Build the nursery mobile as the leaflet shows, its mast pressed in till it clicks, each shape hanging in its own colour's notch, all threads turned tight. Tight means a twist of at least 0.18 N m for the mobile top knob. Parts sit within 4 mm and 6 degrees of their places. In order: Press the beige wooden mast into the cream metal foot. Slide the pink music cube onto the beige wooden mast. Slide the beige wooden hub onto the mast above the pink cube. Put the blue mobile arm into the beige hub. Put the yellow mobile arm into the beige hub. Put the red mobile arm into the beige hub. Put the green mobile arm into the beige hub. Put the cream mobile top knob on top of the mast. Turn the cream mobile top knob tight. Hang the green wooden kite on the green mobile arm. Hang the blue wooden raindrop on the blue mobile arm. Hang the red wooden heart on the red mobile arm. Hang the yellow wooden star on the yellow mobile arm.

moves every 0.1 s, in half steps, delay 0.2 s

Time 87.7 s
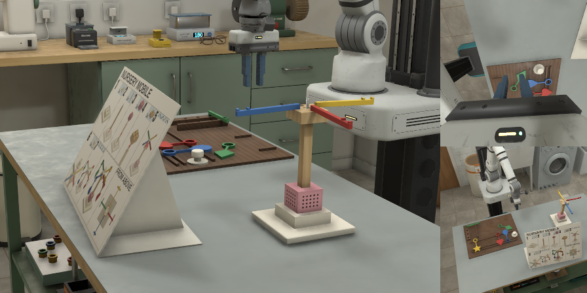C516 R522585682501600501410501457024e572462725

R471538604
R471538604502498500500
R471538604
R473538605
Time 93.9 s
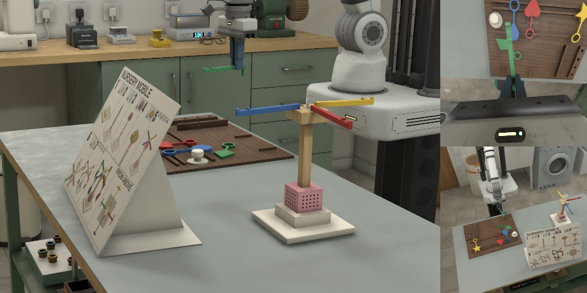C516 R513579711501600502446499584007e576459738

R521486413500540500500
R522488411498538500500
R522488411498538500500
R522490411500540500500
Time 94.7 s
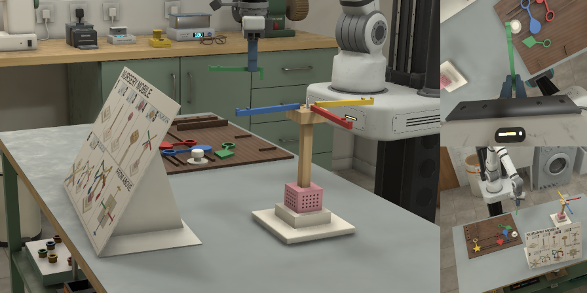C516 R522574672501600503501497600007e575461726

R522492407498538500500
R523492405500540500500
R525494405500540502500
R525494405500540502500
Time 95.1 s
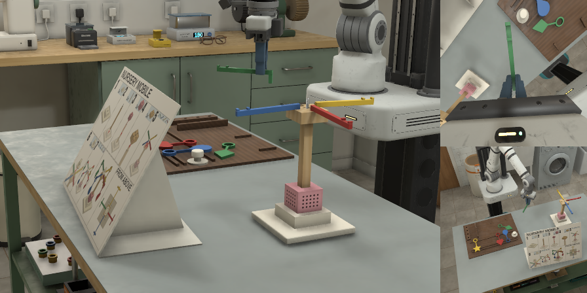C516 R527572653501600503530497595007e573464717

R523492405500538500500
R523492403498538500500
R523494403498540502500
R525494403500540502500
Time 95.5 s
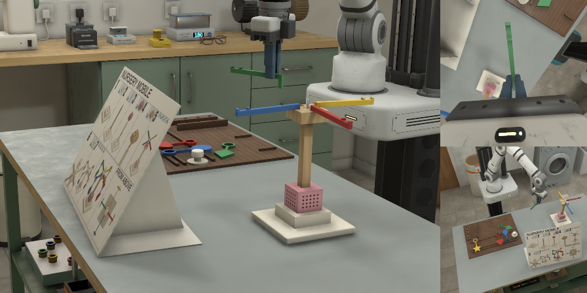C516 R531571632501600503556497583007e571469704

R525492403500538502500
R523492403500538502500
R523490405498538502500
R522492411498536500500
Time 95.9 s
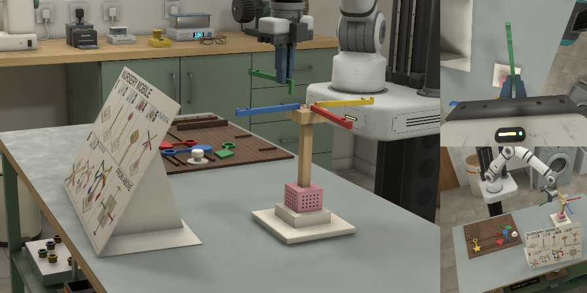C516 R537569608500600503580498560007e571479688

R517494432500526500500
R509496457500516500500
R506496481498508502500
hold
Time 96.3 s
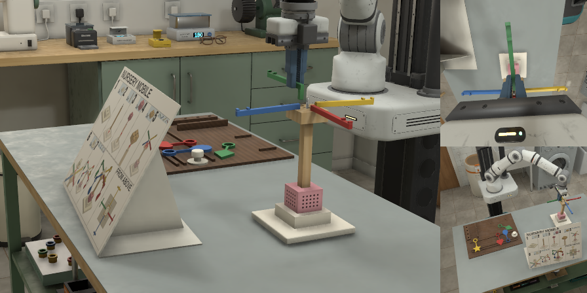C516 R540568594500600504590498544007e571487678

hold
hold
hold
hold
R500500500
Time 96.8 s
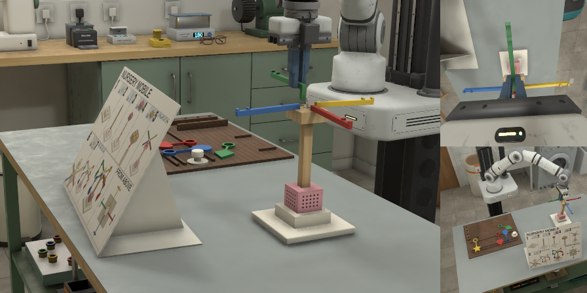C516 R541568592499600503591499542007e571488677

R500504500
R500506500
R500508500
R498510500
R500512500
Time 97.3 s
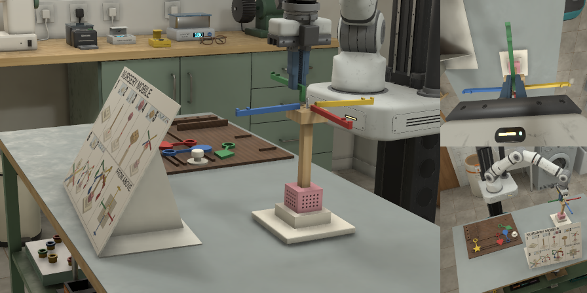C516 R541569592499600503591499542007e571489677

R500510500
R500510500
R500510500
R500500500
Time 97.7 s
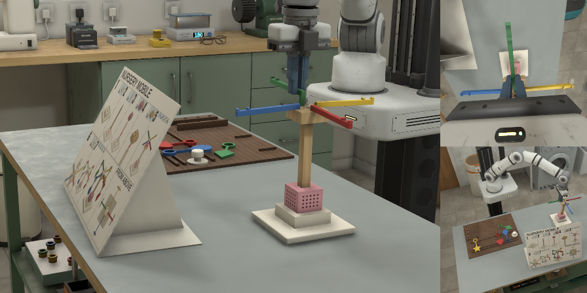C516 R541571592499600502591500542007e570489676

hold
hold
hold
hold
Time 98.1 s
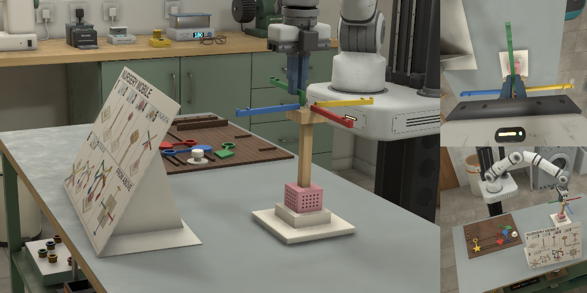C516 R541571592499600503591499542007e570489676

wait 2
R500500500
R500504500
R500508500
R500510500
R500510500
R500510500
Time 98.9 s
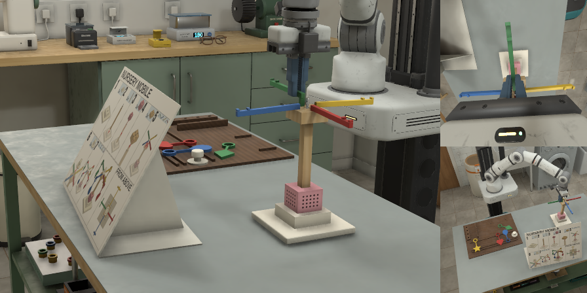C516 R541572592499600503591499542007e570490676

R500510500
R500512500
R500510500
R500508500
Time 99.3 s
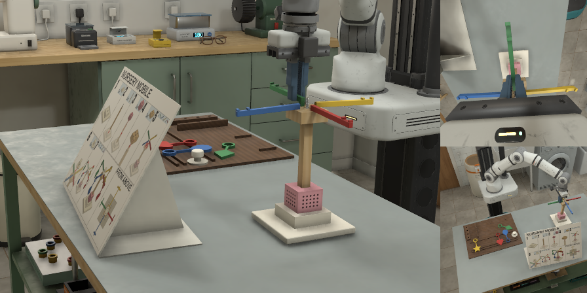C516 R541574592499600503591499542007e570490676

R500504500
hold
R500500500
hold
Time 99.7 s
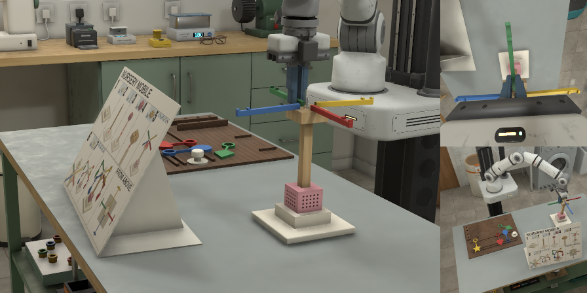C516 R541575592499600503591499542007e570490675

R500500500500502500517
hold
R500500500500500500500
hold
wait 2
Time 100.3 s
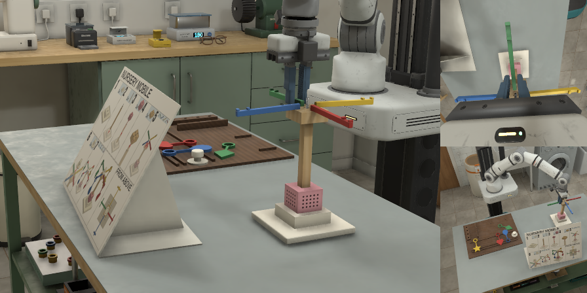C516 R541576592500600503591499541023e570490675

R500486500
R500468502500498500526
R495448513500492500500
R485438532500484500500
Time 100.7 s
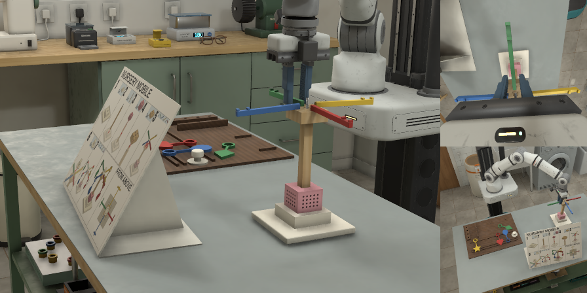C516 R541574592500600503591499541024e570489676

R469454559500474500500
R458484581500468500500
R450510589500464500500
R448524587500464500500
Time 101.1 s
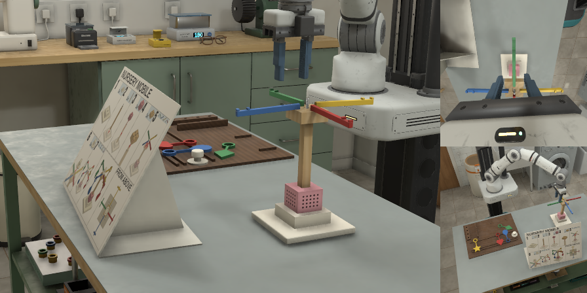C516 R536564601499600502584499554050e570481686

R447538583500464500500
R448546579500464500500
R451554575500464500500
R451558573500464500500
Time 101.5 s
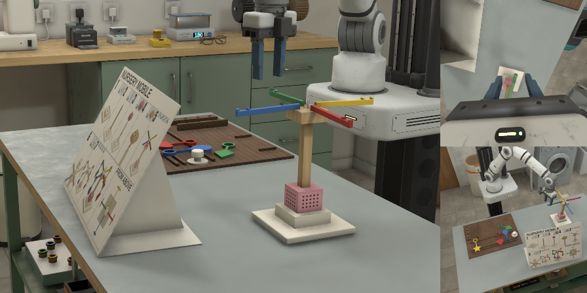C516 R525570620499600501566500575050e566475696

R452562571500464500500
R452564569500462500500
R454566568500462500500
R454566568500464500500
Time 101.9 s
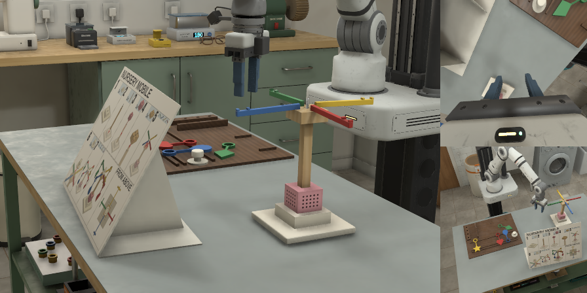C516 R516581634500600500547500588050e562475699

R454566568500464500500
R454566568500464500500
R456566570500464500500
R458564571500464500500
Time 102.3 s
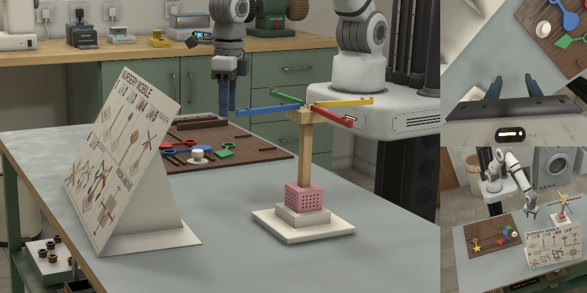C516 R506595648500600500521500598050e554477702

R459562573500464502500
R459562575500464502500
R459558573500466500500
R463552568500468500500
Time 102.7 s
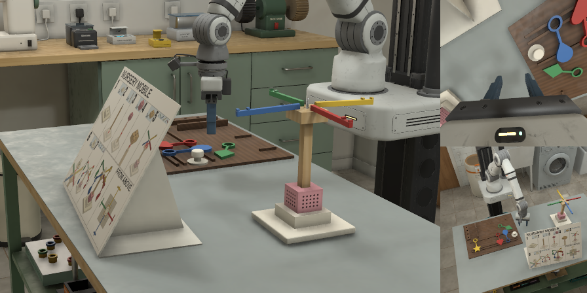C516 R496611666501600499491501600050e542483705

R474538552502476500500
R484524533502484500500
R493510515
hold
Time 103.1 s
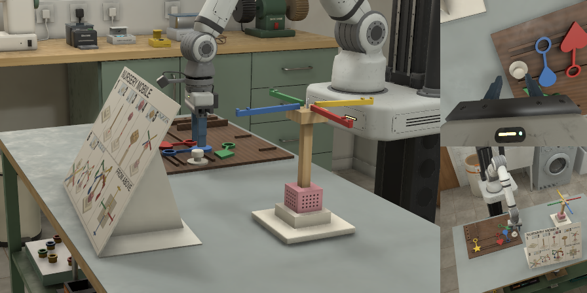C516 R490621678502600499472501596050e535486708

hold
hold
hold
R502514500
R504530501502500502500
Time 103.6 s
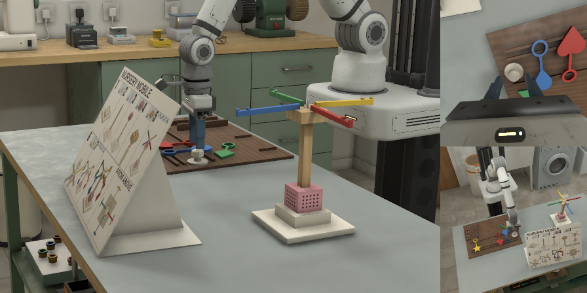C516 R489622680501600500469501595050e534487709

R502538500
R500534500
R500522500
hold
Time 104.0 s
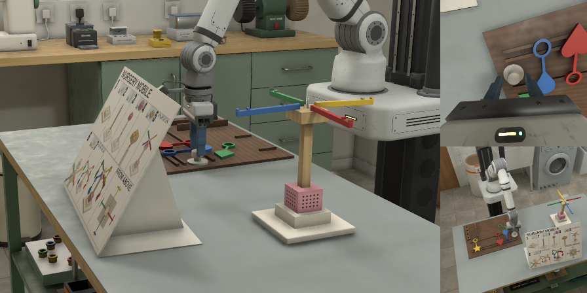C516 R489628680500600500469500595050e531491706

hold
R502498500500500500468
hold
hold
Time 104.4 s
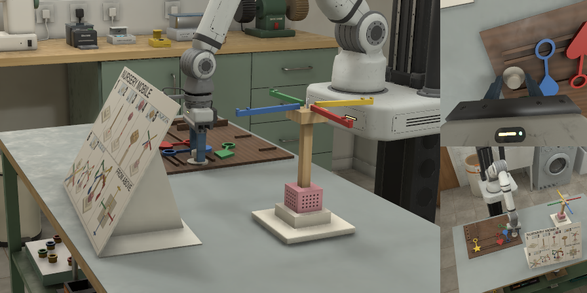C516 R489630680500600500469500595050e531492706

hold
hold
hold
hold
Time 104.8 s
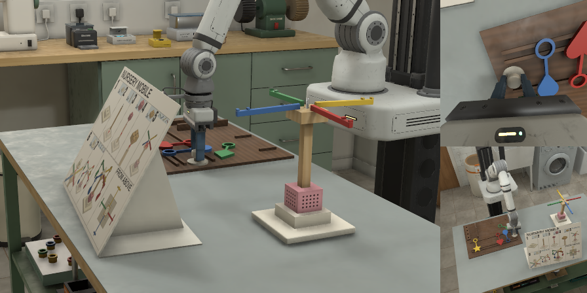C516 R489630680501600500469500595028e531492706

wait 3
R500484500
R501464494500496500500
R506440473500484500500
R509424449500474500500
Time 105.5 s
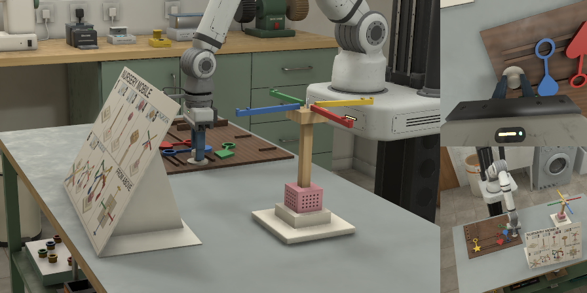C516 R489628680500600500469500595028e532490707

R513420429500470500500
R518424420500468500500
R521430414500468498500
R521432413500468498500
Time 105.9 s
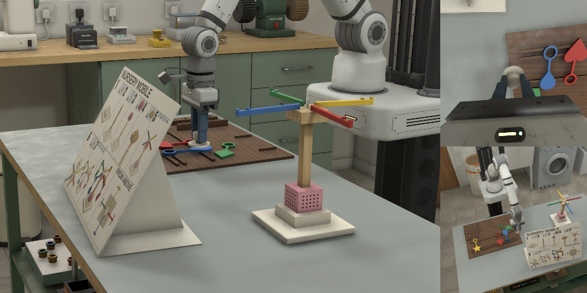C516 R492612668500600501452500587028e542483705

R524434411500468500500
R526434409498470500500
R530436410498470500500
R532438411500470500500
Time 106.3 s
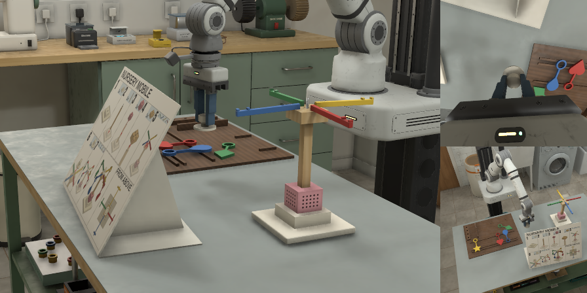C516 R495599651500600501434499575028e547482701

R534440411500472500500
R538440410498474500500
R542442411498474500500
R546444414500474500500
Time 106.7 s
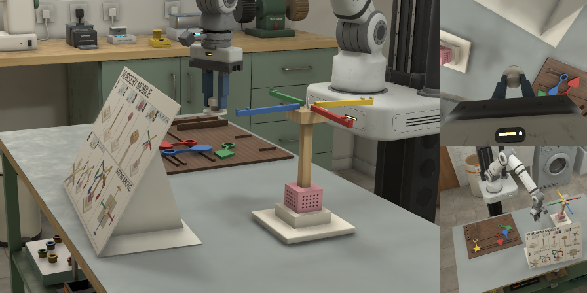C516 R503584629500600501418500557028e554482693

R549448415500474500500
R555450416500474500500
R561452417498476500500
R569458421498476500500
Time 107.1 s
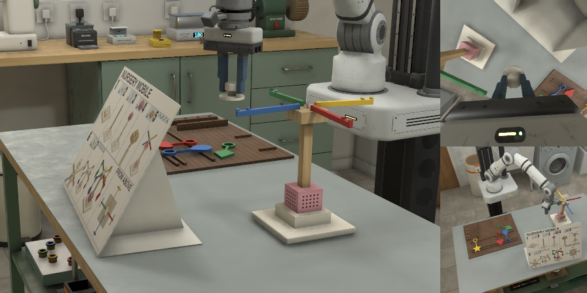C516 R511574613500600501410500543028e558485687

R577466427500478500500
R584474432500478500500
R589488438498478500500
R587500447498480500500
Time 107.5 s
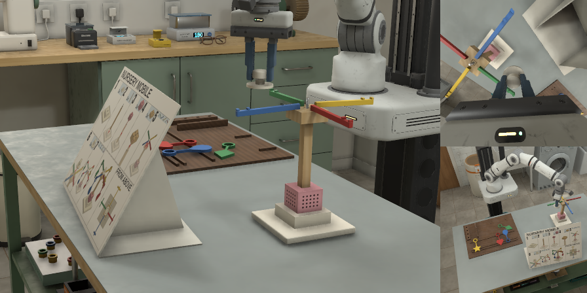C516 R526565596500600501403500526028e564489679

R566506461500486500500
R542506476500490500500
R519504490
R507500497
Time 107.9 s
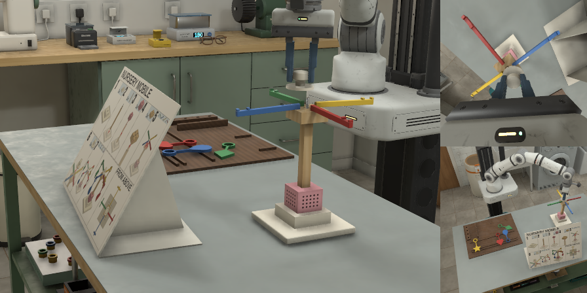C516 R544564584500600501401499511028e572494672

hold
hold
hold
R500502502
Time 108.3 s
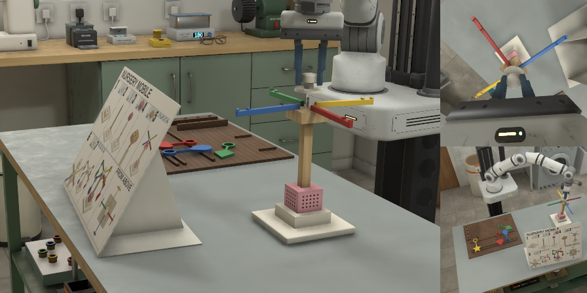C516 R545564583500600500400500510028e572494671

R500506500
R500508500
R500510500
R500510500
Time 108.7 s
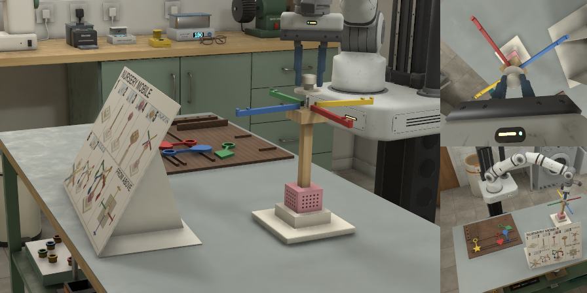C516 R545565583500600500400500510028e572494671

R500510500
R500510500500498498500
R500510500
R500510500500500500500
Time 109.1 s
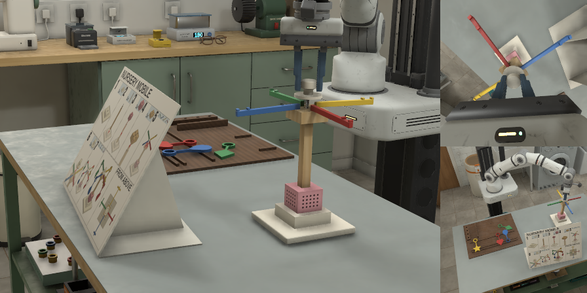C516 R545568583500600500400500509028e572495671

R500508500
hold
R500500500
hold
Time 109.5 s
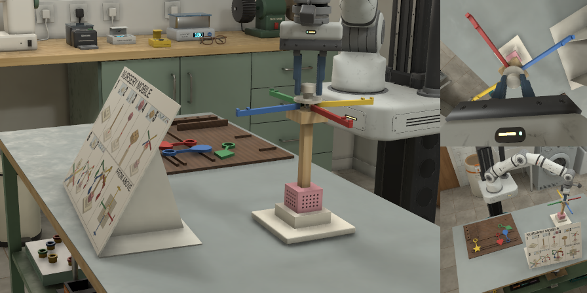C516 R545569583500600500400500509028e572495671

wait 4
R500500500500542500506
R500500500500584500500
R500500500500600500500
R500500500500600500500
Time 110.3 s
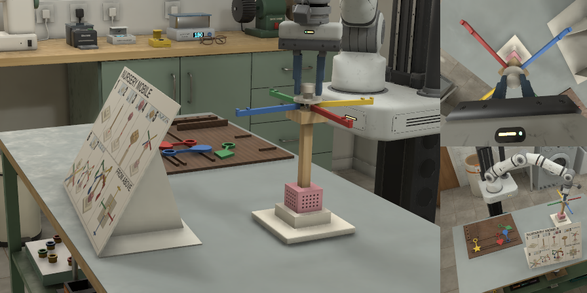C516 R545569583500600500405500530028e572495671

R500500500500600498500
R500498500500600498500
R500498500500602498500
R500498500500602500500
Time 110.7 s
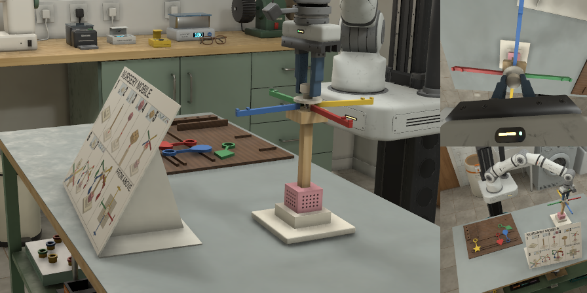C516 R545569583500600501450500586028e572495671

R500498500500600500500
R500498500500600500500
R500498500500602500500
R500498500500602500500
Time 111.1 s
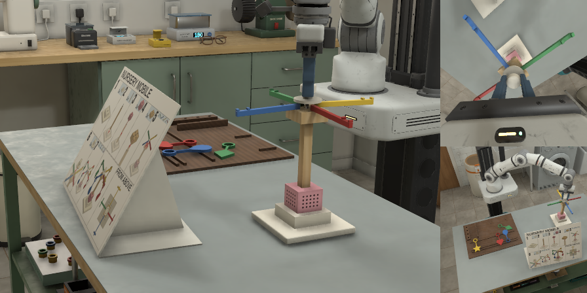C516 R545569583500600501531499595028e572495670

R500498500500600500500
R500498500498600500500
R500498500498602500500
R500498500500598498500
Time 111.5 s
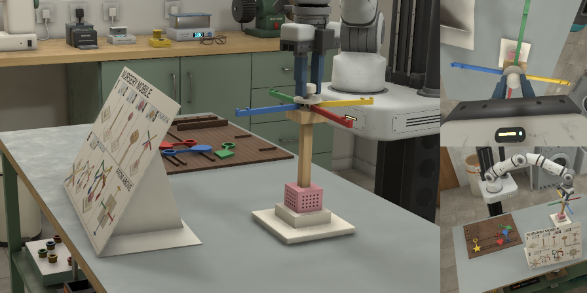C516 R545569583500600500587500549028e572495671

R500498500500576498500
R502500500500548500500
R502500500500524500500
hold
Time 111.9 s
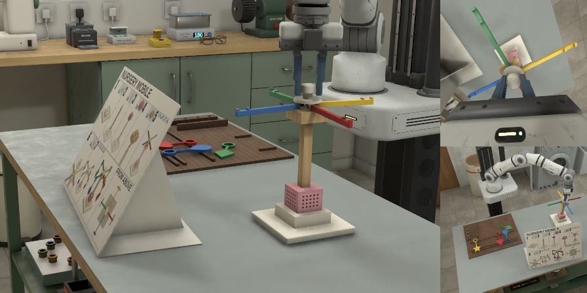C516 R545569583500600500600500498028e572495671

hold
R500500500500498500510
R500500500500488500508
R500500500500450500500
